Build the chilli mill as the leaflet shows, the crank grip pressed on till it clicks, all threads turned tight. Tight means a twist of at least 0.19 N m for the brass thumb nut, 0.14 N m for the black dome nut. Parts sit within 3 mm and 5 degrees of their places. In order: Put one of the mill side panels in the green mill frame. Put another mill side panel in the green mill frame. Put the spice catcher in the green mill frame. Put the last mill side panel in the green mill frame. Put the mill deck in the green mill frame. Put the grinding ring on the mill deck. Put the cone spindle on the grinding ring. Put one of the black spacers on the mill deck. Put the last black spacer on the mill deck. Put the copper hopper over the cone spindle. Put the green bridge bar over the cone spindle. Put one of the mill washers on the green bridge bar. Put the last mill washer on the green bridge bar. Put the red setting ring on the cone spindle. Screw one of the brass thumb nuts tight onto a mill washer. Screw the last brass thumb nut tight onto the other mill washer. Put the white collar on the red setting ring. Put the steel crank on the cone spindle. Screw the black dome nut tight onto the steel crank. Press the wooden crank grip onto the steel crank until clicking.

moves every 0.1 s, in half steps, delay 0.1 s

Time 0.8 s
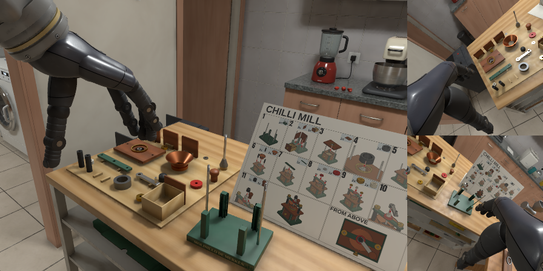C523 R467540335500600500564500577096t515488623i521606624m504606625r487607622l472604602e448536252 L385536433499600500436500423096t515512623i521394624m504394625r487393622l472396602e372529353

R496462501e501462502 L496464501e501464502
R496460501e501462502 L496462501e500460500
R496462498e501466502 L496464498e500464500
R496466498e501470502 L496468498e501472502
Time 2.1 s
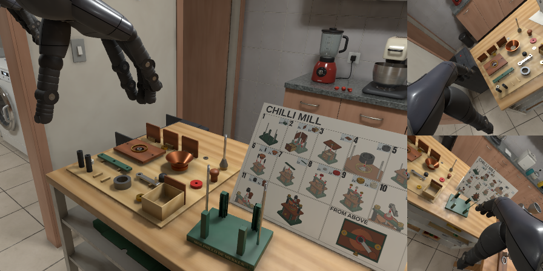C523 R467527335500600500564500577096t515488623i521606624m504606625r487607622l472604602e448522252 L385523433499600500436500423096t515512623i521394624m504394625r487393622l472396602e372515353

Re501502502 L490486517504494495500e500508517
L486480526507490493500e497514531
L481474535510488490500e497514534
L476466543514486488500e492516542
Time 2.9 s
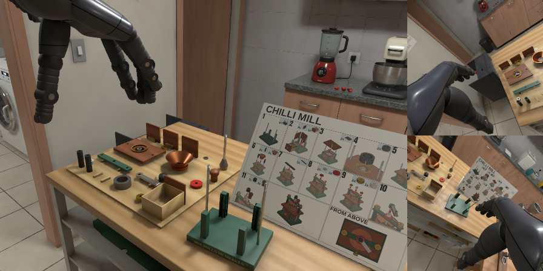C523 R467527335500600500564500577096t515488623i521606624m504606625r487607622l472604602e448522252 L379512448511598516450519415096t515512623i521394624m504394625r487393622l472396602e369521368

L461448556522484482500e463534577
L462448555523484484500e456534577
L462454550523486487500e445534579
L464464547519490489500e435540579
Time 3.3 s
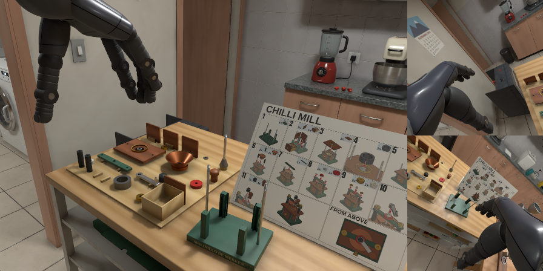C523 R467527335500600500564500577096t515488623i521606624m504606625r487607622l472604602e448522251 L372500461519592533465538415096t515512623i521394624m504394625r487393622l472396602e361527384

L468472541518494490500e425536578
L471484539513496491500e416536572
L472496536510498493500e407534566
L472506534507500495500e400532559
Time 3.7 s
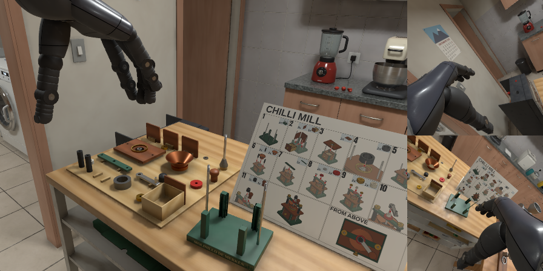C523 R467527335500600500564500577096t515488623i521606624m504606625r487607622l472604602e448522251 L366494472522586546473551419096t515512623i521394624m504394625r487393622l472396602e345535401

L472514529505502497500e397526551
L472522526501504497500e393520542
L470530523498504497500e390514534
L466538521493504497500e390512524
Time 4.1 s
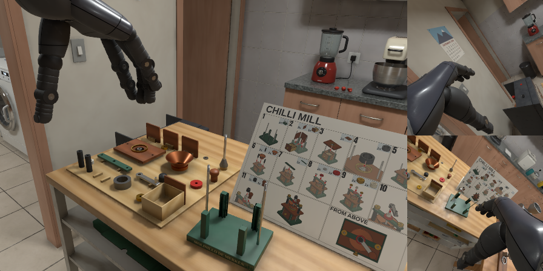C523 R467527335500600500564500577096t515488623i521606624m504606625r487607622l472604602e448522251 L361496478524583550474555421096t515512623i521394624m504394625r487393622l472396602e322541413

L461548517489506498500e389508515
L459558514484504499500e392504506
L454568510481502496500e397504498
L451574507477500494500e401504490
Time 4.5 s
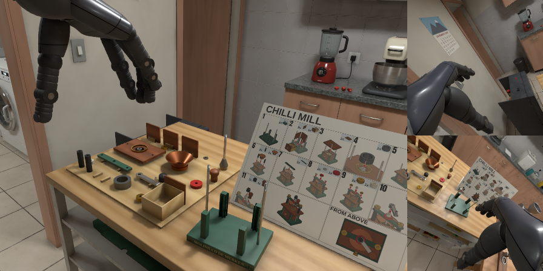C523 R467527335500600500564500577096t515488623i521606624m504606625r487607622l472604602e448522251 L352508483526587542472548417096t515512623i521394624m504394625r487393622l472396602e297543417

L448578502474498494500e407502484
L446578499471496493500e415500478
L445576494472496490500e421500474
L447572490472494490500e430500473
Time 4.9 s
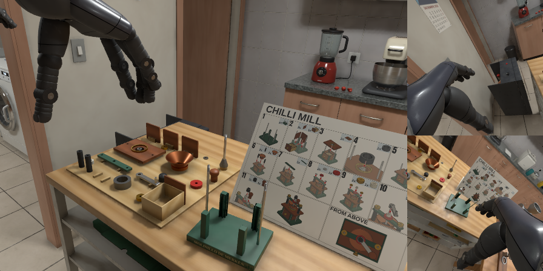C523 R467527335500600500564500577096t515488623i521606624m504606625r487607622l472604602e448522252 L343524484529592527474535410096t515512623i521394624m504394625r487393622l472396602e276543413

L449568486473492492500e439500471
L453560484474492491500e447500473
L460552484477492491500e455500473
L464544486480492492500e463498477
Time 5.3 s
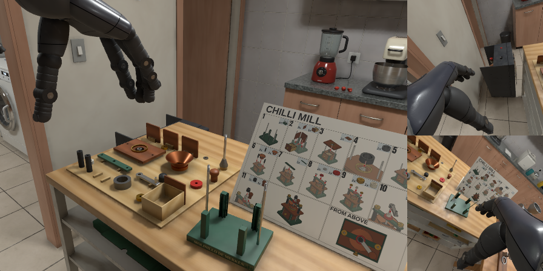C523 R467527335500600500564500577096t515488623i521606624m504606625r487607622l472604602e448522252 L330541480536593507482514403096t515512623i521394624m504394625r487393622l472396602e261544406

L470536484483494492500e471502479
L477526487487496495500e480500485
L484516491492496496500e486498490
L489508495e492498496
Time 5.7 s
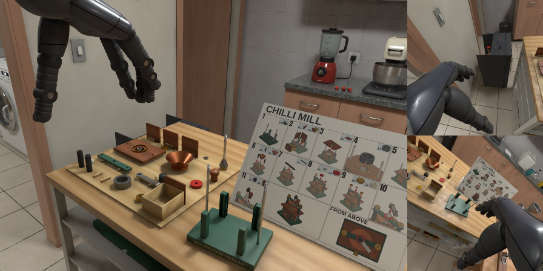C523 R467527335500600500564500577096t515488623i521606624m504606625r487607622l472604602e448522252 L324549478541591497487503401096t515512623i521394624m504394625r487393622l472396602e255544402

L497502495498500501500
hold
L499498498500500500500
hold
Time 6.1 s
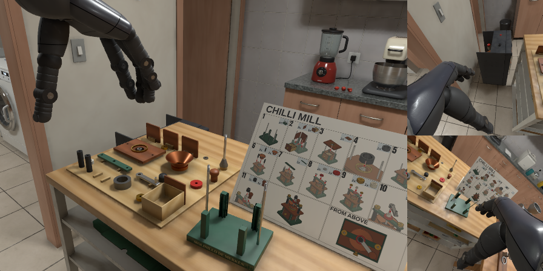C523 R467527335500600500564500577096t515488623i521606624m504606625r487607622l472604602e448522252 L323551477542591495488500401096t515512623i521394624m504394625r487393622l472396602e253544401

hold
hold
L499498496
L498498494
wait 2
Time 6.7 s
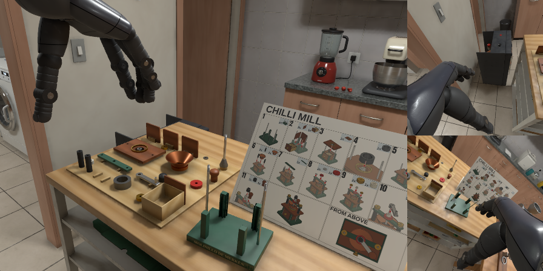C523 R467527335500600500564500577096t515488623i521606624m504606625r487607622l472604602e448522252 L323551477542591495489500401096t515512623i521394624m504394625r487393622l472396602e253544401

hold
B502500498
B507499493
B515499486
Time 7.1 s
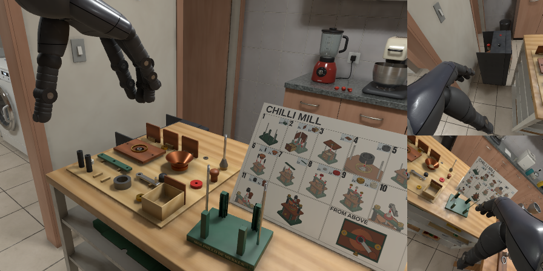C523 R467527334500600500564500576096t515488623i521606624m504606625r487607622l472604602e448522252 L323551477542591495488500401096t515512623i521394624m504394625r487393622l472396602e253544401

B524498479
B531497472
B538496467
B543496462
